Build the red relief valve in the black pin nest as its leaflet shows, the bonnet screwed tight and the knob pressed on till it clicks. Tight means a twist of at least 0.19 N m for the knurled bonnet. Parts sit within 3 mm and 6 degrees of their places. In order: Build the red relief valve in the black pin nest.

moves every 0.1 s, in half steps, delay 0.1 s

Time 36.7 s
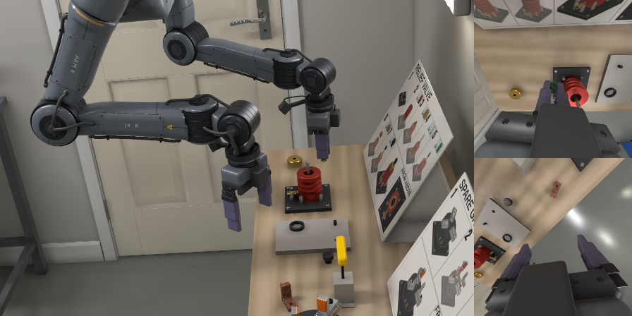C529 R483716574500600500438500421094e395653587 L528733661500600500474500403013e449666705

L468460450
L477478466
L487490481
hold
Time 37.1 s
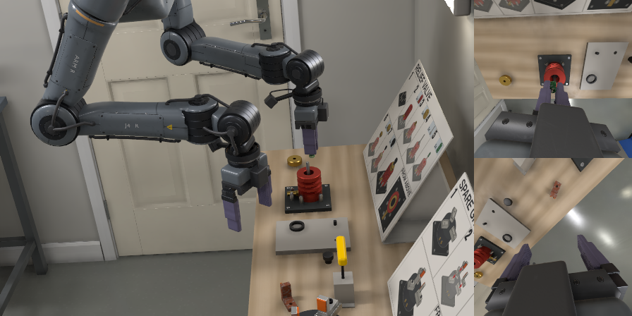C529 R483716574500600500438500421094e394653586 L521724651500600500474500403013e448666705

L499500497
hold
hold
L500500500502500501500
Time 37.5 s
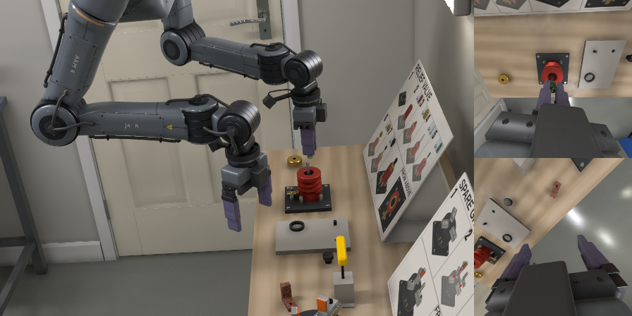C529 R483716574500600500438500421094e394653586 L520723649500600500474500403013e448666704

L497504501
L495506503
L491508501
L493508502
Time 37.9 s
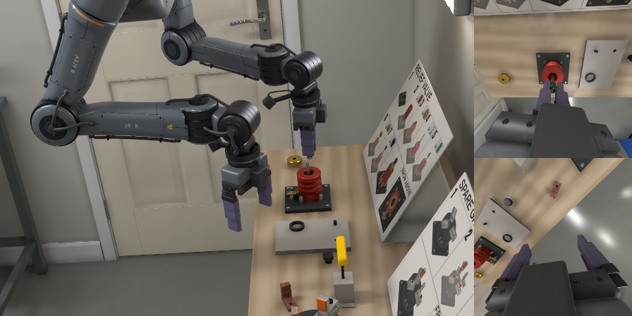C529 R483716574500600500438500421094e394653586 L520724650500600500474500403013e448666705

L495508503
L497508501
L498508499
L500508500
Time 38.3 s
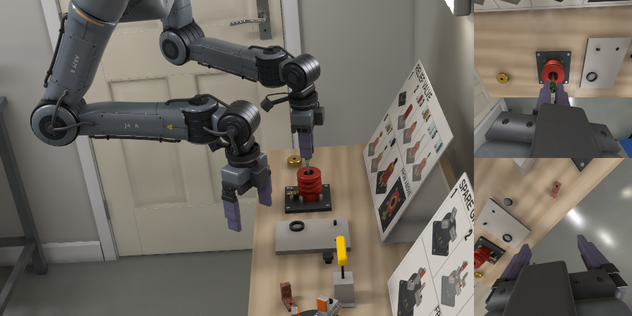C529 R483716574500600500438500421094e394653586 L518726650500600500474500403013e447666705

L500506500
L500506500
L500508500
L500508500
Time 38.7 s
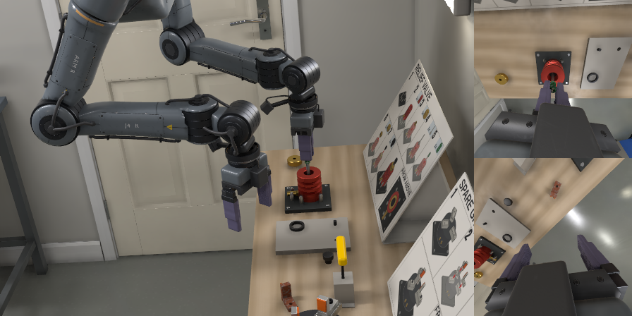C529 R483716574500600500438500421094e394653586 L518727650500600500474500403013e447666705

L500510500
L500510500
L500510500
L500510500
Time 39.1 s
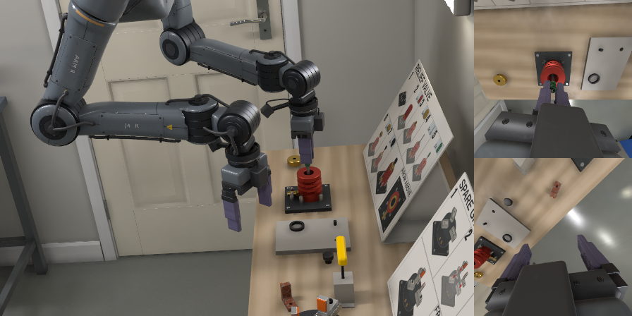C529 R483716574500600500438500421094e394653586 L518729650500600500474500403013e447666705

L500510500
L500510500
L500510500
L500510500
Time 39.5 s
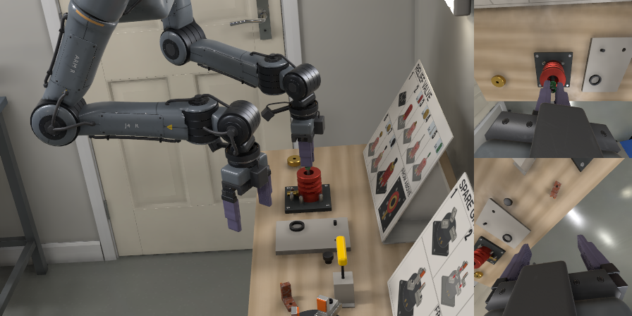C529 R483716574500600500438500421094e394653586 L518732650500600501474500403013e448666705

L500510500
L500512500
L500512500
L500510500
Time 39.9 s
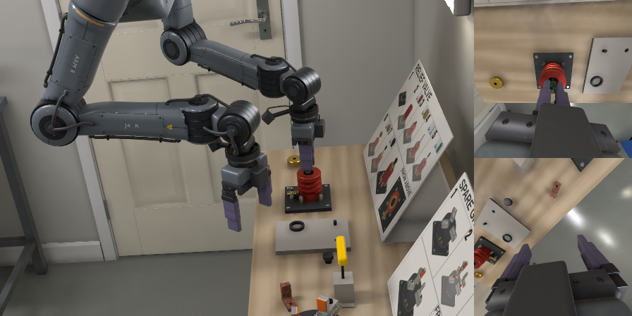C529 R483716574500600500438500421094e394653586 L518734650500600500474500403013e448666705

L500510500
L500510500
L500510500
L500508500
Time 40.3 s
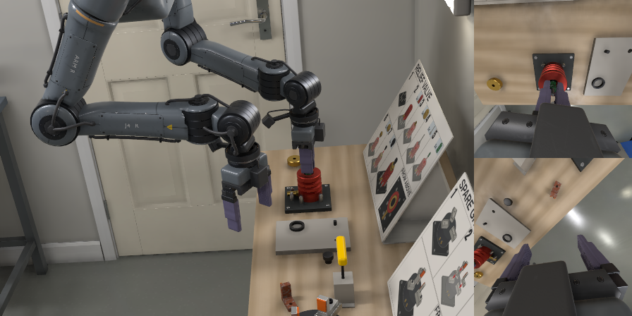C529 R483716574500600500438500421094e394653586 L518736650500600500474500403013e448666705

L500506500
hold
hold
hold
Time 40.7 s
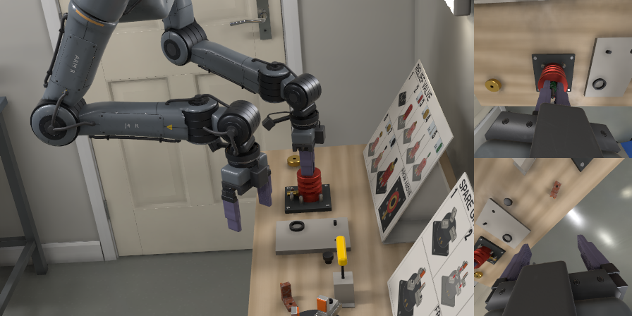C529 R483716574500600500438500421094e394653586 L518738650500600500474500403013e448666705

L500500500500500500514
L500500500500500500513
hold
hold
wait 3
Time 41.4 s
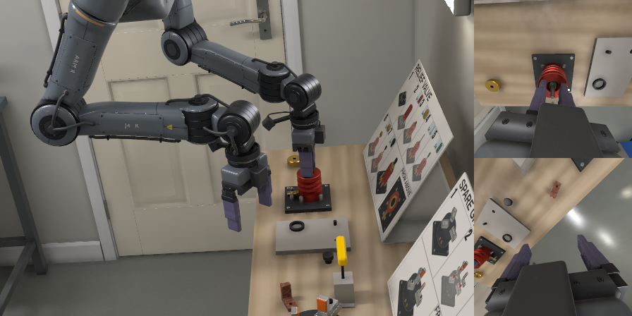C529 R483716574500600500438500421094e394653586 L518738650500600500474500403026e448666705

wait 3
L500488500
L500472500
L499452502
L498438508500498500532
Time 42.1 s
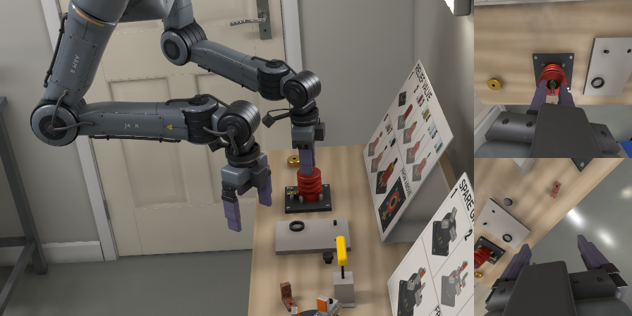C529 R483716574500600500438500421094e394653586 L518735650500600500474500403026e448666705

L496436526500492500500
L494444544500488500500
L491462568500482500500
L488480584500476500500
